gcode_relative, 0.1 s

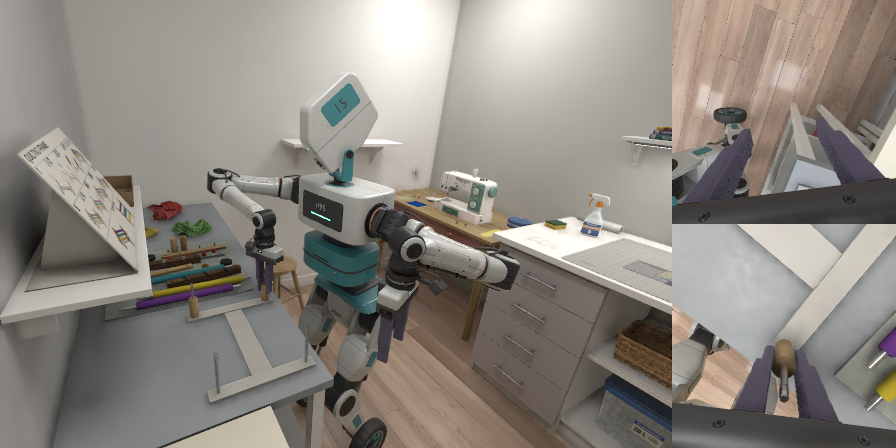R 306 -98 59, 1 0 -100, 30 -95 0, 25. L 300 451 174, 0 0 -100, 97 26 0, 80. Base. Camera 858 813 709, -65 -67 -35, -74 67 7

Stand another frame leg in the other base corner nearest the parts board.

T1 G91 G1 X-0.4 Y0.2 Z0.4 A0.0 B0.0 C0.0 S44.1
